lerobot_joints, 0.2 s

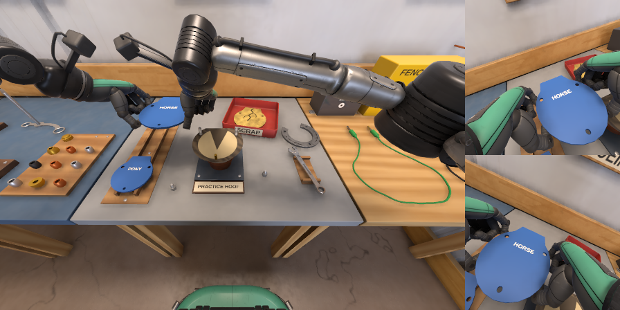R joints 106 15 -82 97 59 -81 90, 539 113 127, 1 27 -96, 100 -4 0, 20, tips 17 22 106, 17 72 108, 6 43 74, -10 40 67, -21 39 60. L joints 66 71 -38 115 80 -67 44, 541 226 129, -1 -40 -92, -100 4 -1, 20, tips 17 -22 106, 17 -71 107, 6 -44 74, -10 -41 66, -22 -39 60. Torso joints 170. Base. Head 0 34. Camera 183 -1 371, 68 0 -73, 0 -100 0
{"right_j1.pos": 106.4, "right_j2.pos": 14.8, "right_j3.pos": -82.3, "right_j4.pos": 97.0, "right_j5.pos": 58.8, "right_j6.pos": -81.1, "right_j7.pos": 90.4, "right_grip.pos": 21, "right_thumb_x.pos": 16.7, "right_thumb_y.pos": 22.4, "right_thumb_z.pos": 106.2, "right_index_x.pos": 16.7, "right_index_y.pos": 72.0, "right_index_z.pos": 107.5, "right_middle_x.pos": 6.3, "right_middle_y.pos": 43.5, "right_middle_z.pos": 73.8, "right_ring_x.pos": -9.9, "right_ring_y.pos": 40.3, "right_ring_z.pos": 66.5, "right_little_x.pos": -21.1, "right_little_y.pos": 39.1, "right_little_z.pos": 59.5, "left_j1.pos": 66.0, "left_j2.pos": 70.9, "left_j3.pos": -38.1, "left_j4.pos": 115.1, "left_j5.pos": 80.2, "left_j6.pos": -66.7, "left_j7.pos": 44.2, "left_grip.pos": 21, "left_thumb_x.pos": 17.1, "left_thumb_y.pos": -22.3, "left_thumb_z.pos": 106.4, "left_index_x.pos": 16.8, "left_index_y.pos": -71.5, "left_index_z.pos": 107.1, "left_middle_x.pos": 6.0, "left_middle_y.pos": -43.6, "left_middle_z.pos": 74.1, "left_ring_x.pos": -9.8, "left_ring_y.pos": -40.5, "left_ring_z.pos": 66.3, "left_little_x.pos": -21.5, "left_little_y.pos": -38.6, "left_little_z.pos": 60.0, "t1.pos": 170.2, "forward.pos": 0.0, "left.pos": 0.0, "turn_left.pos": 0.0, "pan.pos": -0.1, "tilt.pos": 34.4}

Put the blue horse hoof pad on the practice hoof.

{"right_j1.pos": 106.4, "right_j2.pos": 14.7, "right_j3.pos": -82.2, "right_j4.pos": 96.8, "right_j5.pos": 58.9, "right_j6.pos": -81.1, "right_j7.pos": 90.3, "right_grip.pos": 21, "right_thumb_x.pos": 16.8, "right_thumb_y.pos": 22.6, "right_thumb_z.pos": 106.1, "right_index_x.pos": 16.6, "right_index_y.pos": 71.2, "right_index_z.pos": 107.7, "right_middle_x.pos": 6.4, "right_middle_y.pos": 43.5, "right_middle_z.pos": 73.9, "right_ring_x.pos": -9.9, "right_ring_y.pos": 40.5, "right_ring_z.pos": 66.5, "right_little_x.pos": -21.5, "right_little_y.pos": 39.3, "right_little_z.pos": 59.6, "left_j1.pos": 66.2, "left_j2.pos": 70.8, "left_j3.pos": -38.1, "left_j4.pos": 115.1, "left_j5.pos": 80.1, "left_j6.pos": -67.0, "left_j7.pos": 44.3, "left_grip.pos": 21, "left_thumb_x.pos": 16.8, "left_thumb_y.pos": -22.6, "left_thumb_z.pos": 106.4, "left_index_x.pos": 16.7, "left_index_y.pos": -71.5, "left_index_z.pos": 107.0, "left_middle_x.pos": 6.0, "left_middle_y.pos": -43.6, "left_middle_z.pos": 74.2, "left_ring_x.pos": -9.8, "left_ring_y.pos": -40.1, "left_ring_z.pos": 66.6, "left_little_x.pos": -21.4, "left_little_y.pos": -38.7, "left_little_z.pos": 60.1, "t1.pos": 170.2, "forward.pos": 0.1, "left.pos": 0.0, "turn_left.pos": 0.0, "pan.pos": 0.0, "tilt.pos": 34.4}
